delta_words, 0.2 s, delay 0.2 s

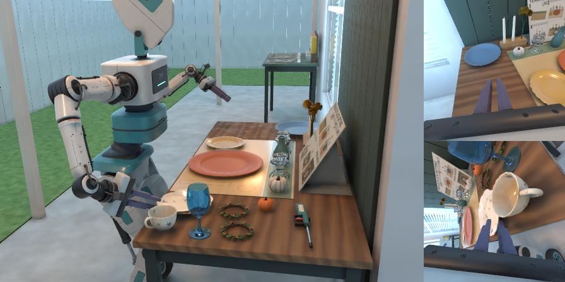R -205 621 1268, 68 49 54, -39 87 -30, 18. L 76 493 2278, 78 57 -26, -31 0 -95, 13. Base. Camera 679, -1 31 95, 100 3 0

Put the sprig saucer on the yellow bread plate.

R right 14 down 16 away 11 tipaway 1 tipright 2 L right 0 B500500500
